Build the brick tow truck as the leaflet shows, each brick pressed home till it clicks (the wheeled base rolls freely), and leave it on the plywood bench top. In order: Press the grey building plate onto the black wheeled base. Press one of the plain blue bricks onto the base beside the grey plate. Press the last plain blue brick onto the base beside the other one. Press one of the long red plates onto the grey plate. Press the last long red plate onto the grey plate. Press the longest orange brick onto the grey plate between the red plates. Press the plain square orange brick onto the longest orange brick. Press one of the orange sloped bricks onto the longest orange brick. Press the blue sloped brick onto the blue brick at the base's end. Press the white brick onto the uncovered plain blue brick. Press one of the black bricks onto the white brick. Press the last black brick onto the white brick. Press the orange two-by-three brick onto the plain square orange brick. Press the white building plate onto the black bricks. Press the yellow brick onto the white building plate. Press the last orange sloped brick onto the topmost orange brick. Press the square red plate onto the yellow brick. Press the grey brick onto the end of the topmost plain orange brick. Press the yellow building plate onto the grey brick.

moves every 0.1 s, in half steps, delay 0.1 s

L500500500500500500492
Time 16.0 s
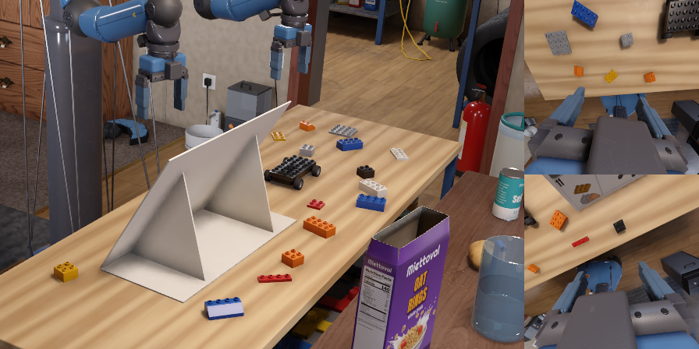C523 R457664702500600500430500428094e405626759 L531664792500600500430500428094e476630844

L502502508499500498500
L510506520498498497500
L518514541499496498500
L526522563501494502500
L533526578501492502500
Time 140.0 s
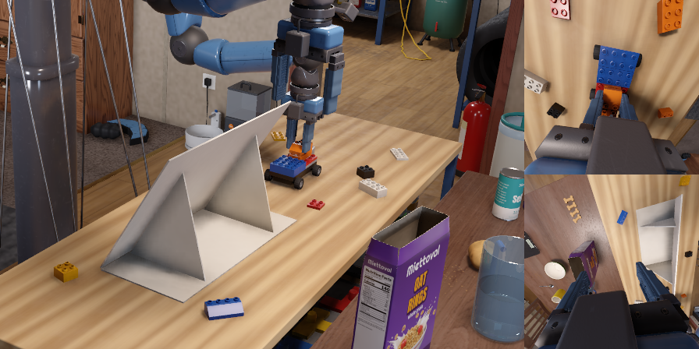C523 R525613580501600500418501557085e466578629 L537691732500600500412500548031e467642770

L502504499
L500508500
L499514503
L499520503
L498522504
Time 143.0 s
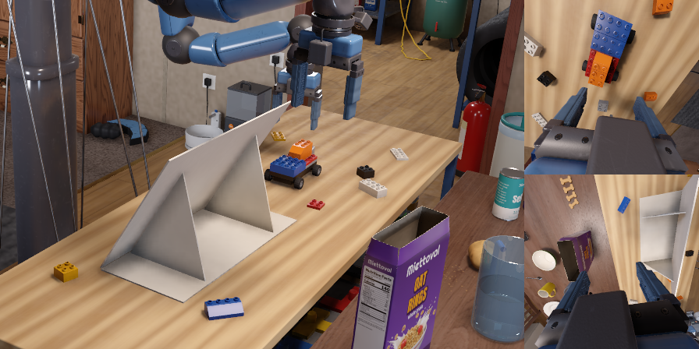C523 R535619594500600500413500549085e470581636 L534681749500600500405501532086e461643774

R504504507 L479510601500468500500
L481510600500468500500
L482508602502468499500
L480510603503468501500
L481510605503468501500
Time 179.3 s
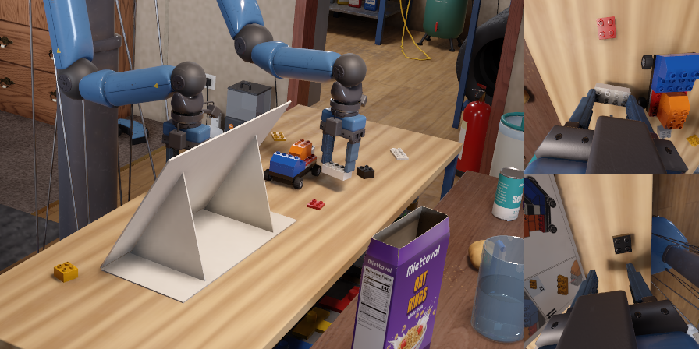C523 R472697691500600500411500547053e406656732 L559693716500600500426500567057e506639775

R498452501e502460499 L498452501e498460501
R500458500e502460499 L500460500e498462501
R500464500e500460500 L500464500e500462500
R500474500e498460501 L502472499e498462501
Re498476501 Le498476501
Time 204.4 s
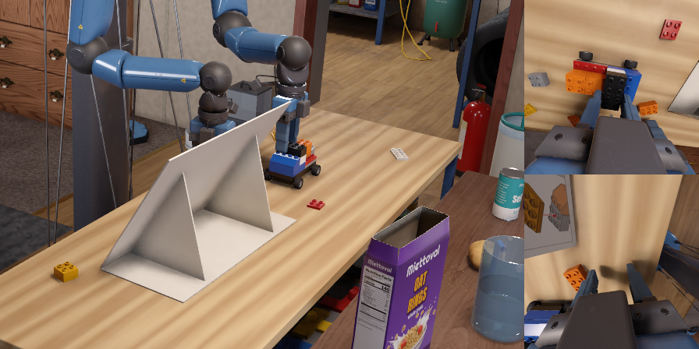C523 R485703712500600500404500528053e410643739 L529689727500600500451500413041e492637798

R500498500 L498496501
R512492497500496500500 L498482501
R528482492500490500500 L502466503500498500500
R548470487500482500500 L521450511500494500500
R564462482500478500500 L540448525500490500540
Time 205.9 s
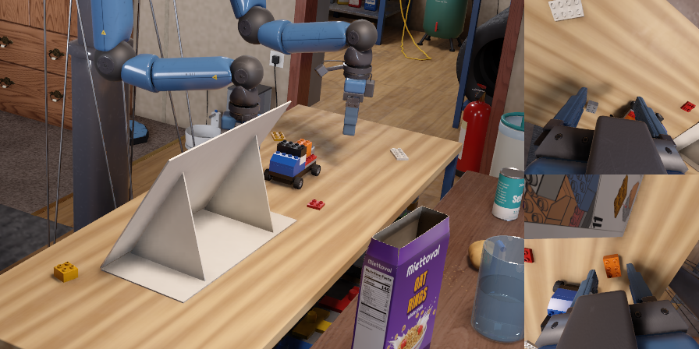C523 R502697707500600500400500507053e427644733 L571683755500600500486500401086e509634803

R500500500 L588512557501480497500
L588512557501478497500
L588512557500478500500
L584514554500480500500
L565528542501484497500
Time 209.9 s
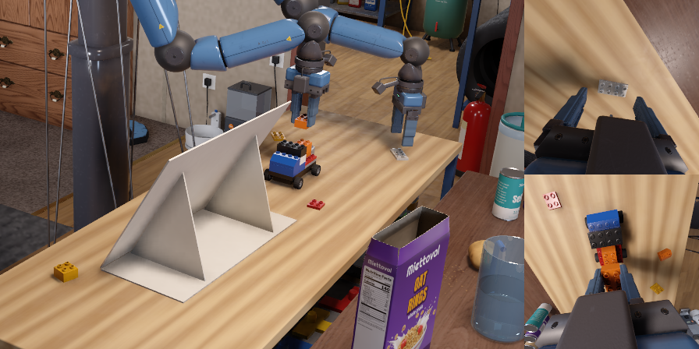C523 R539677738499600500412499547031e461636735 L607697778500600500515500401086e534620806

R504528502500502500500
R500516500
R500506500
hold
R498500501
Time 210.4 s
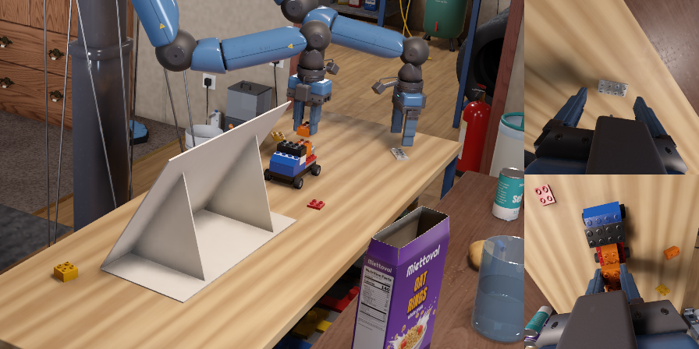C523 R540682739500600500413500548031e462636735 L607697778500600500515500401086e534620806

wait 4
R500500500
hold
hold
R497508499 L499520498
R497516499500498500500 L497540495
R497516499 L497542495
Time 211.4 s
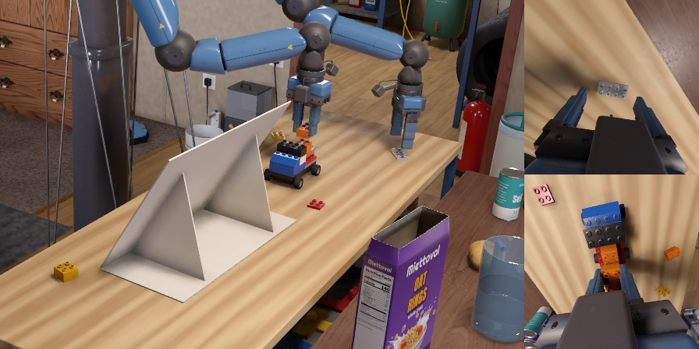C523 R540684739500600500412500548031e461636735 L606700777500600500515500401086e535619805

R500514500 L499534498500500500460
R500510500 L502520499500500500460
R498506501 L500510500500500500460
R500504500 L500502500499500498460
R502504499 L498500501499500498460
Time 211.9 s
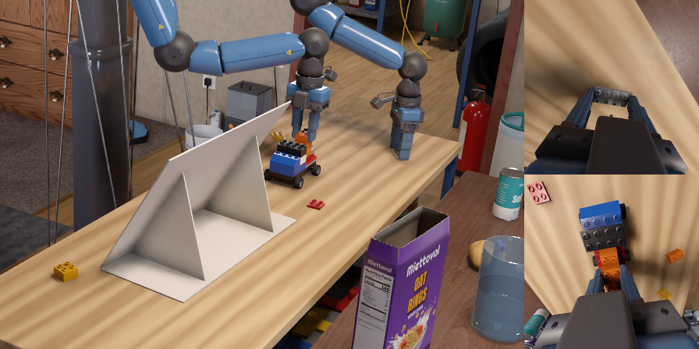C523 R540687739500600500412500548031e461637735 L606707777500600500515500401057e539614803

R499508498 L498500501500500500490
R499516498 L502500499500500500490
R497522499 L503500498500500500490
R496522498
R496522498
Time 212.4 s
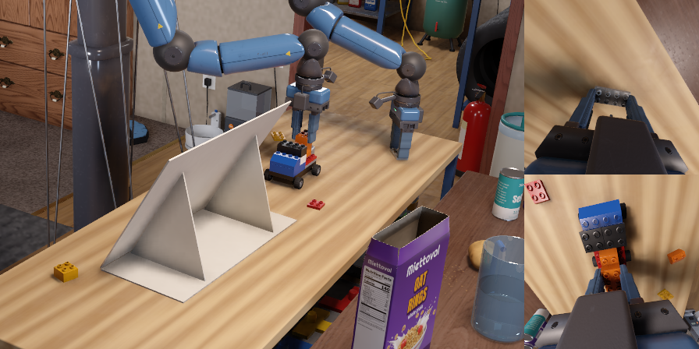C523 R540688739500600500412500548031e461637735 L606706777500600500515500401057e539615803

R496520498
R497514499 L502502499
R499506498
R499504498
hold
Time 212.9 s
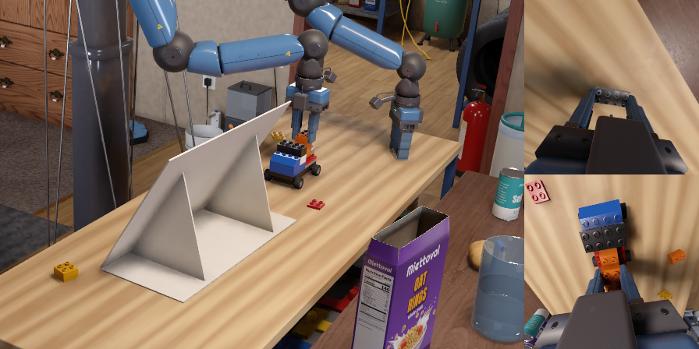C523 R540688739500600500412500548030e460637735 L606707777500600500515500401057e538615804

hold
R500502500500500500510
R500498500500500500507
hold
hold
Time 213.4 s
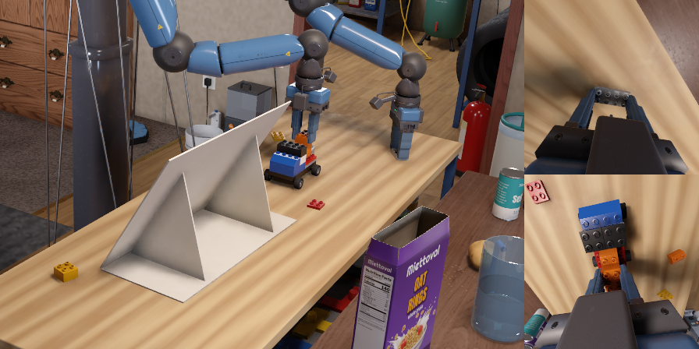C523 R540688739500600500412500548030e460637735 L606707777500600500515500401057e538615804

hold
R498496501500500500516 L500496500
R498480501 L500482500
R495468496 L493468497500498500500
R471472475500504500500 L474456483500492500500
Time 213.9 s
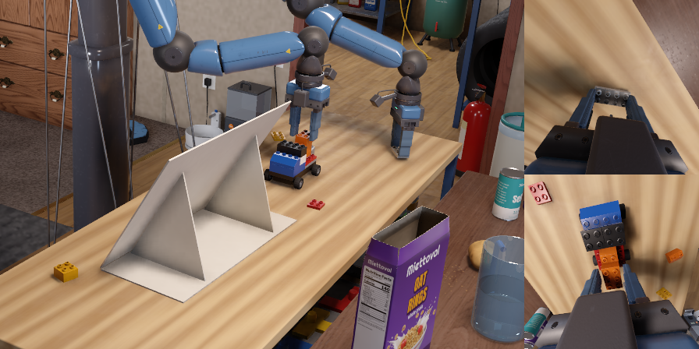C523 R540685739500600500412500548048e460637735 L606704777500600500515500401057e537616804

R441486456500508500500 L450448467500484500500
R421498442500508500500 L430454453500476500500
R414504435500508500500 L418464444501472502500
R413506433500508500500 L415470439501470502500
R413506433499510503500 L416472441500470500500
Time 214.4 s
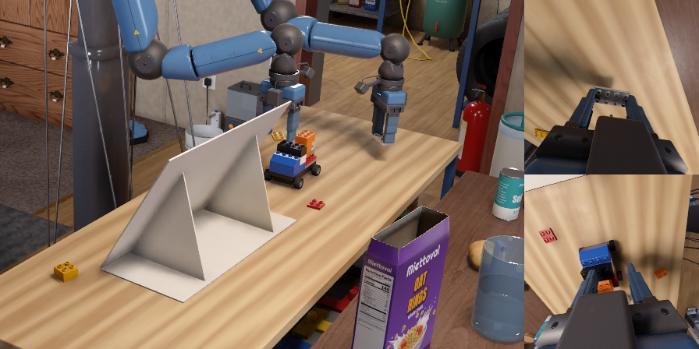C523 R522682725501600500416500553053e446641732 L590692766500600500534500406057e522628804

R416508434499510503500 L417474443500470500500
R416508434498508501500 L417472443499470503500
R418506430498508501500 L417472443499470503500
R422506425500508500500 L417472443500472500500
R427506420500506500500 L416472441500472500500
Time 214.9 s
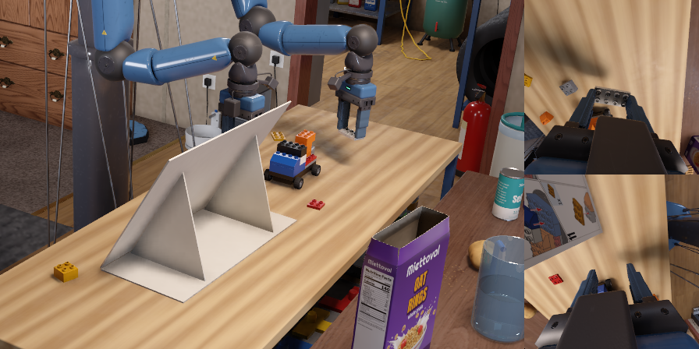C523 R499684706500600501420500560053e427644733 L567685750500600500559500420057e508634802

R431506416498504501500 L416472441498470501500
R436506410 L419472443499470503500
R442504407498502501500 L423472446501472502500
R443504406498504501500 L427474448500474500500
R443504406 L434478453498476501500
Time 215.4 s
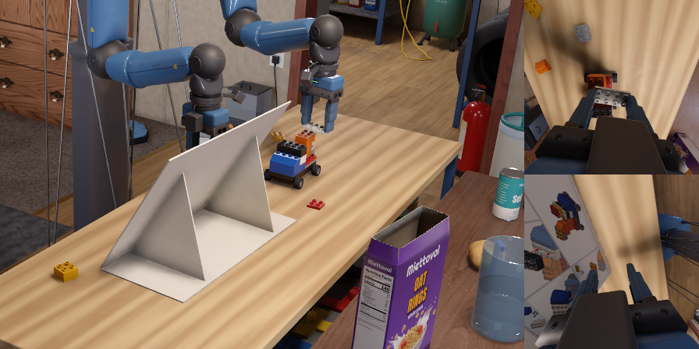C523 R481686683501600501423500563053e422644735 L545677734500600500579500438057e499636798

R442504407498502501500 L444488461498480501500
R442502407498502501500 L453500468500484500500
R443504406 L469516479500488500500
R442504404498502501500 L486528488
R442504404498504501500 L495526496
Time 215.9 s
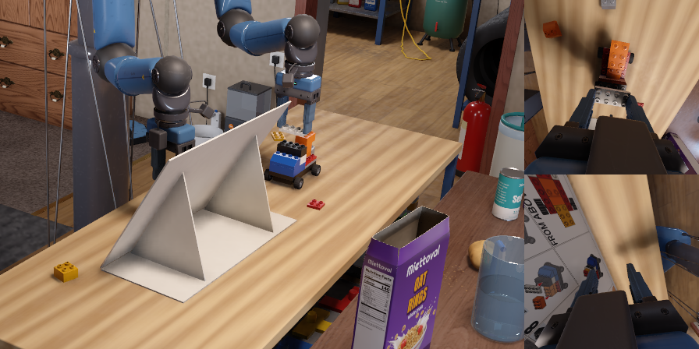C523 R465687658501600501424500565053e428644728 L532677725501600500587500452057e495635794

R442502404 L500518500
R442502404499502503500
R443502406499502503500 L500502500
R443502406498502501500
R442504404498502501500
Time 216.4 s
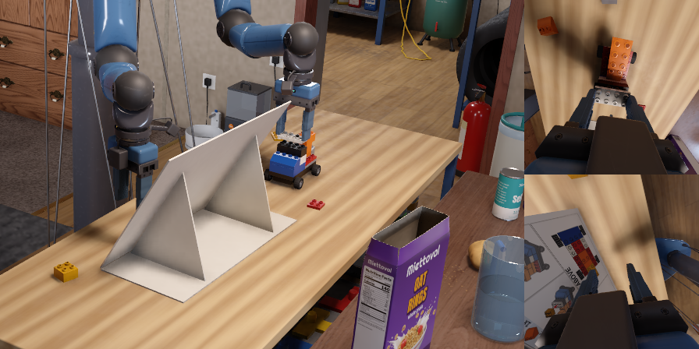C523 R449688632500600501426499567053e431641711 L532681725500600500587500452057e494636795

R441504405498502501500
R442502407498502501500
R443500408498502501500
R445502409498504501500
R455518425
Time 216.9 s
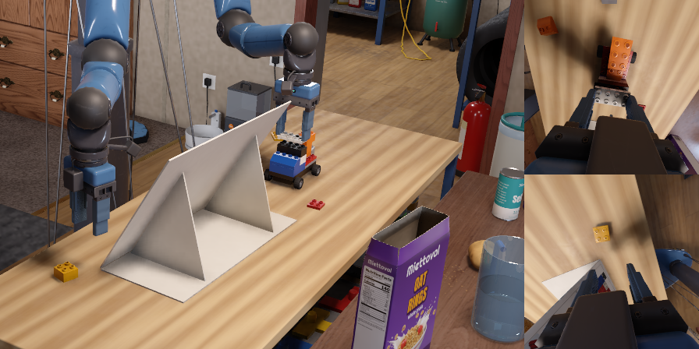C523 R433689607500600501427499569053e428632689 L532681725500600500587500451057e494636795

R466534443
R481536469
R495528487
R501518497
hold
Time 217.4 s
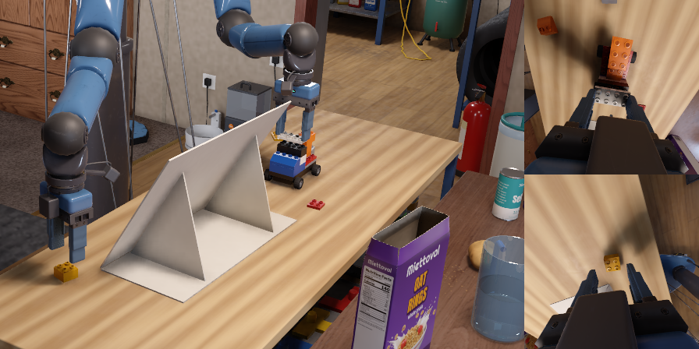C523 R426697597500600501428499569053e425623675 L532681725500600500587500451057e494636794

hold
hold
hold
hold
hold
R498520501 L500504500500498500500
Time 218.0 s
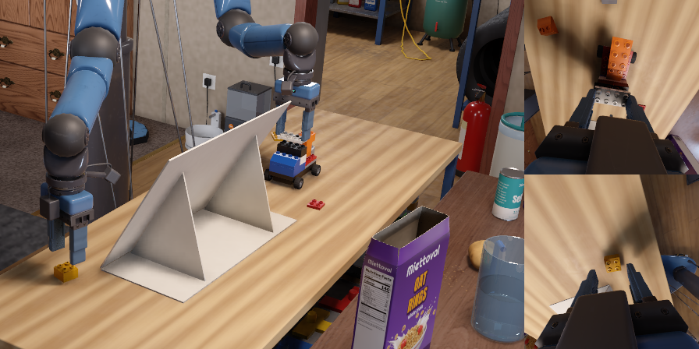C523 R426697597500600500428500569053e426623675 L532681725500600500587500451057e494636794

R496538500500502500500 L500510500
R496542500 L500510500
R497534499499502498460 L500508500
R497520499499500498460 L498508501
R500508500500500500460 L499508503
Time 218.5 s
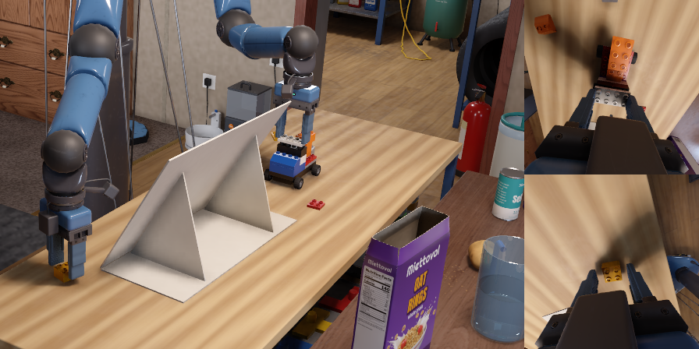C523 R426706597500600500429500570053e425620672 L532683725500600500588500452057e494636795

L501504502
R500498500500500500460 L503504501
R500500500500500500469 L501514502501500502500
L499526503
L499538505
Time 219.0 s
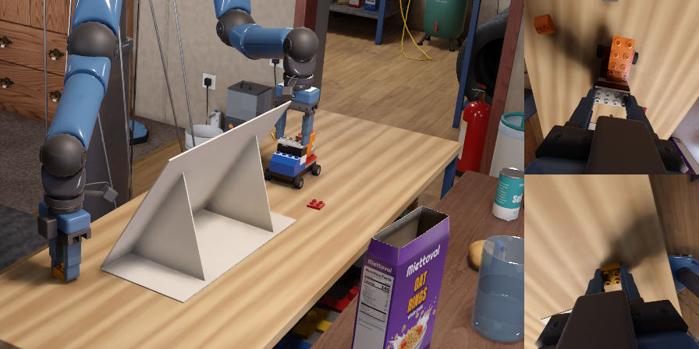C523 R425707597500600500429500570031e425619671 L532683725500600500588500452057e495635794

L501546509504500502500
L499548510
L501546509
L500530507501500502500
L500516504
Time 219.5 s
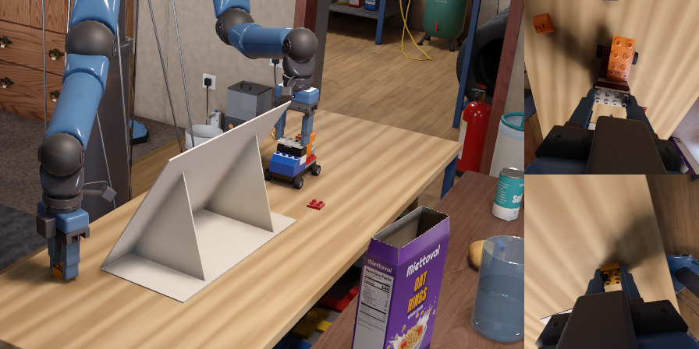C523 R425707597500600500429500570030e425619671 L532684725500600500588500452057e495635794

L500512500
hold
L501512502500500500500
hold
hold
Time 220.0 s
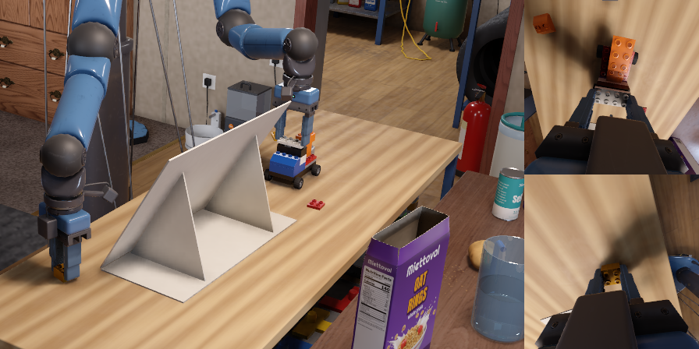C523 R425707597500600500429500570030e425620671 L532684725500600500588500452057e495636794

hold
R503500498
hold
hold
hold
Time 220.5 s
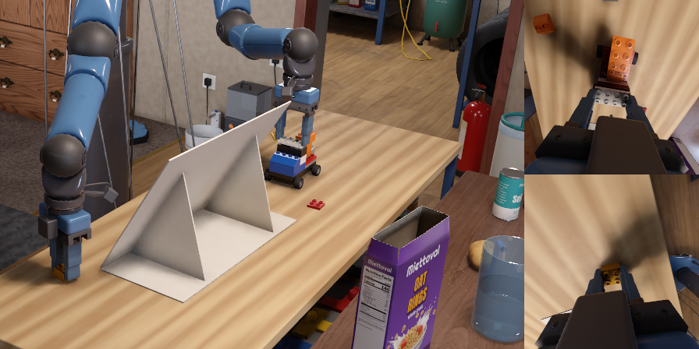C523 R425707597500600500429500570030e425619671 L532684725500600500588500452057e495636794

L501502502
L500494500
hold
hold
L498498501
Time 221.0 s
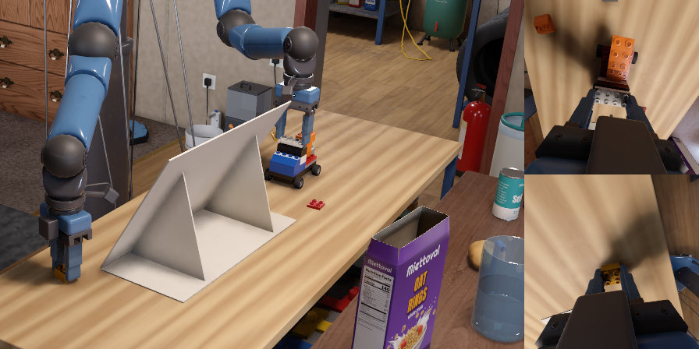C523 R426707596500600500429500570030e425619671 L532683725500600500588500452057e494636795

hold
hold
hold
hold
hold
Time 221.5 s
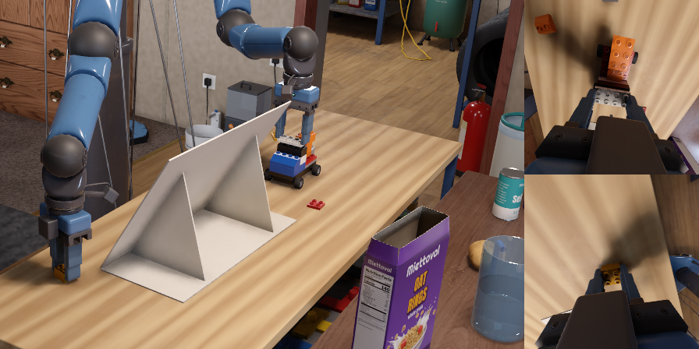C523 R426707597500600500429500570030e425619671 L532683725500600500588500452057e494636794

hold
R500500500
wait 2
L501500502
L502502503
L502506503
L499506503
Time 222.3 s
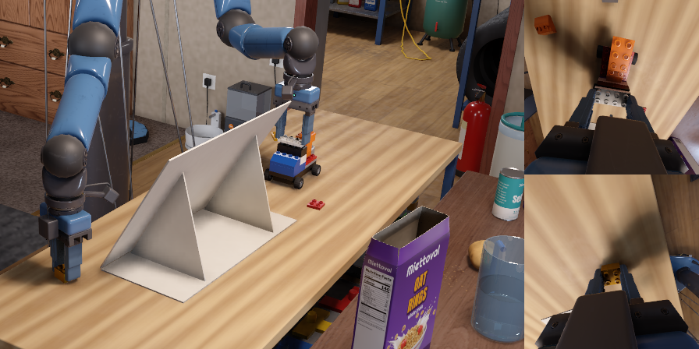C523 R426707596500600500429500570030e425619671 L532683725500600500588500452057e494636795

L500504500
L502506499
L501514502
L500526504
L499536505503500501500
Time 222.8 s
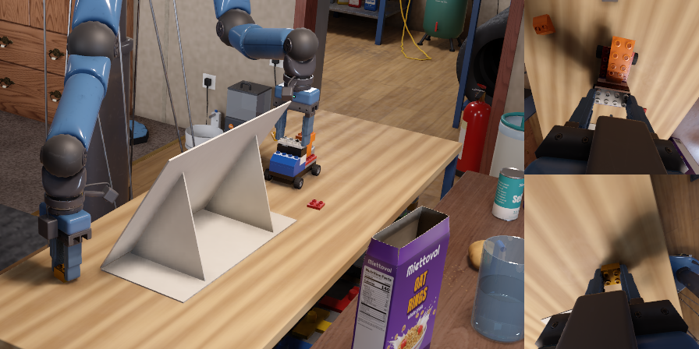C523 R425707597500600500429500570030e425619671 L532684725500600500588500452057e495636795

L498542508504500502500
L499542510504500502500
L499540510
L499524505503500501500
L499510503501500502500
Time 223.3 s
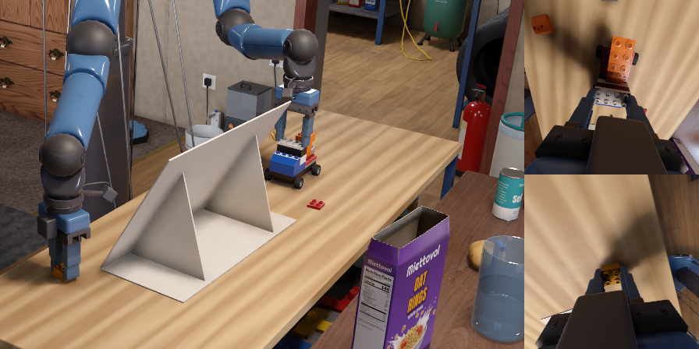C523 R425707597500600500429500570030e425619671 L532685725500600500588500452057e495635794

L499506503
hold
L498506501500500500500
hold
hold
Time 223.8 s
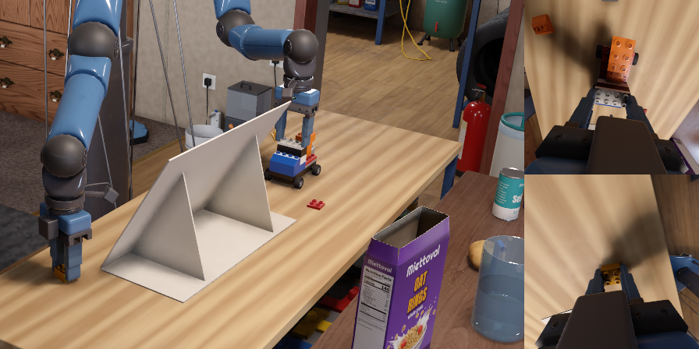C523 R426707597500600500429500570030e425619671 L532685725500600500588500452057e494636795

hold
L501506502500500500510
L501502502500500500504
L501500502500500500507
L500500500
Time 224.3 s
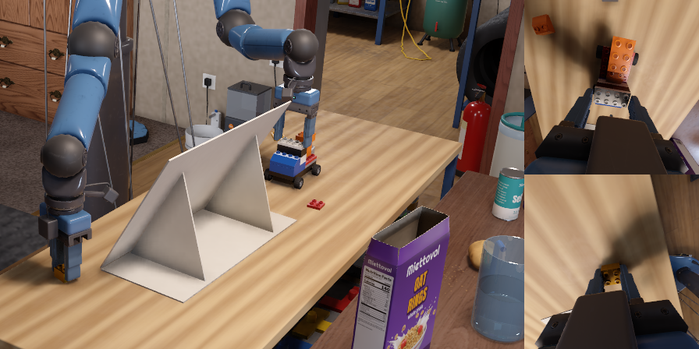C523 R426707597500600500429500570030e425619671 L532685726500600500588500452067e494636795

R500498500 L500496500
R501486502 L498482501
R501474506 L495468508500498500500
R514468527500502500500 L482470532500492500500
R526472552500504500500 L465484558500484500490
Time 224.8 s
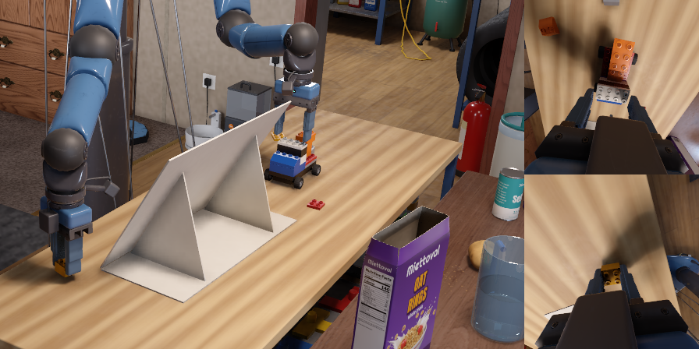C523 R426703597500600500429500570030e425621673 L532680727500600500589500454064e494636795

R534488573500506500500 L454508579500480500500
R538504580500508500500 L450526588500478500500
R536512572500508500500 L447536590500476500500
R530512557502506499500 L447536586500476500500
R519508540502504499500 L447536586501478502500
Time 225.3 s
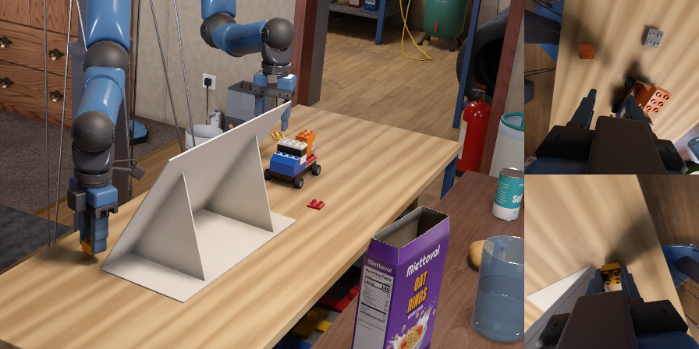C523 R436702616500600500433500575030e428635693 L519685749500600499596499472054e483643815

R512506523 L449538582501478502500
R504504511 L460544566502482499500
L474548546502488499500
R500500500 L487542524
L495530508
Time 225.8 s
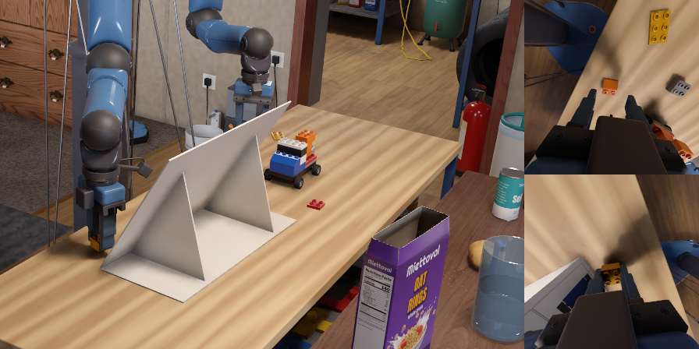C523 R438703620500600500434500575030e429637699 L508696767500600500599500488054e472643837

L498516501
hold
L500500500
hold
hold
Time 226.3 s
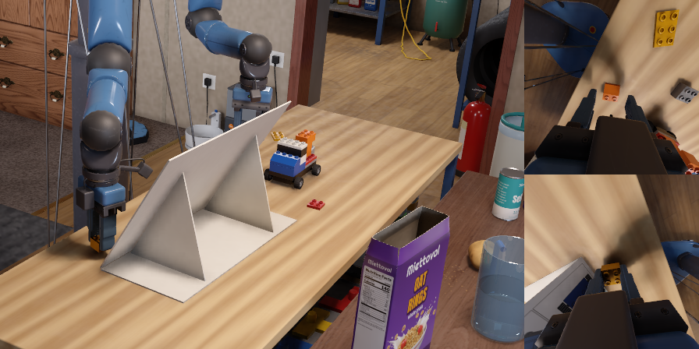C523 R438703620500600500434500575030e429637699 L508699767500600500599500488054e471643838

hold
hold
R498500501
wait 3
R500494500 L500496500
R500482500e500484500 L500484500e500484500
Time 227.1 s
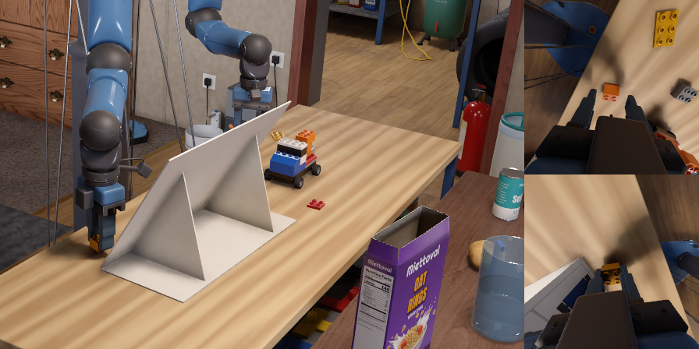C523 R438703620500600500434500575030e429637699 L508699767500600500599500488054e471643838

R500472500e500470500 L500472500e498470501
R500470500e500466500 L500470500e498466501
R501482502e500480500 L498482501e498478501
hold
R500500500
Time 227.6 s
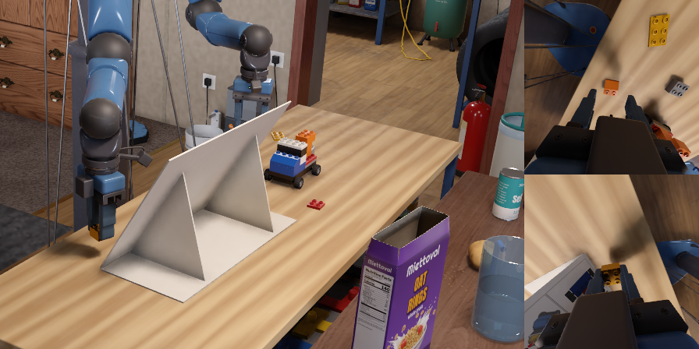C523 R438697620500600500434500575030e429631699 L508693767500600500599500488054e471637838

hold
hold
hold
R501480502
R502460503
